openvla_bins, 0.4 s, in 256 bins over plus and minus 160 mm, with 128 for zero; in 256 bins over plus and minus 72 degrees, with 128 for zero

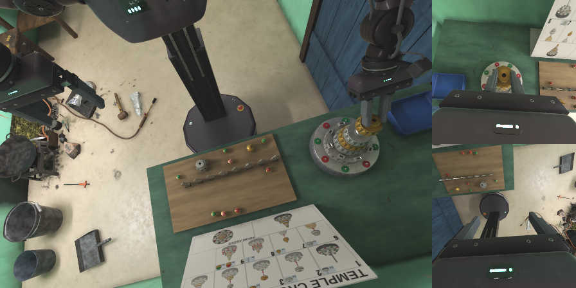R -289 -66 427, 19 31 93, -95 28 10, 110. L 388 -62 523, 29 80 53, -95 28 10, 27. Base. Camera 778, -19 -31 -93

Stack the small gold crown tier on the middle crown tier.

128 128 128 128 128 128 255 131 133 144 128 128 128 0 128 128 128
